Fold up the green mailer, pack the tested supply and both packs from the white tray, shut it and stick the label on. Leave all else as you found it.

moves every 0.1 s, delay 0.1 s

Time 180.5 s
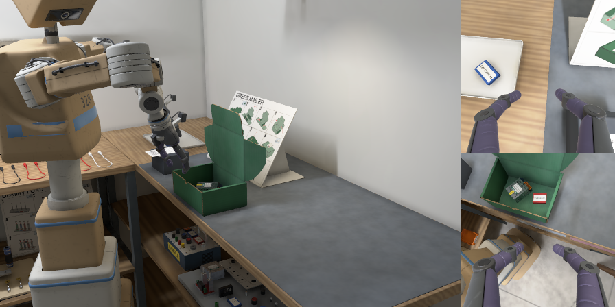C517 R459618600520592533572510431048t500467646i500532646e446535525 L436638768538587531563500423057t500537646i500463647e367552770

L488509563501475500500
L490508561501475499500
L491508555500478500500
L493505543500482500500
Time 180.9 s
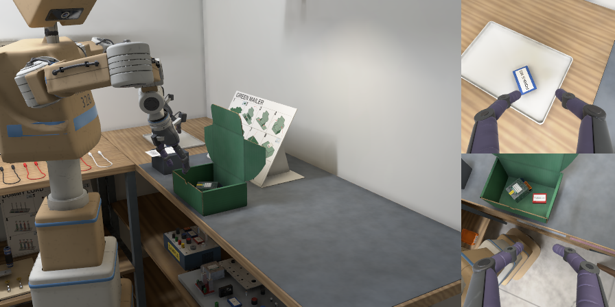C517 R459618600520592533572509431048t500467646i500532646e446535525 L430643796524587543587500451057t500537646i500463647e365552770

L495502528501488500500
L497500515501493500500
L499499504
hold
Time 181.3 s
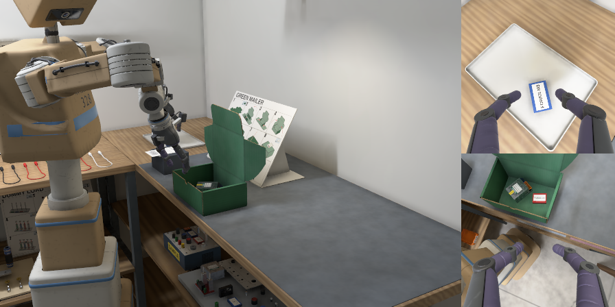C517 R459618600520592533572509431048t500467646i500532646e446535525 L428644808517587546594500465057t500537646i500463647e370553770

hold
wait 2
L500498498
L500498497
L500498497
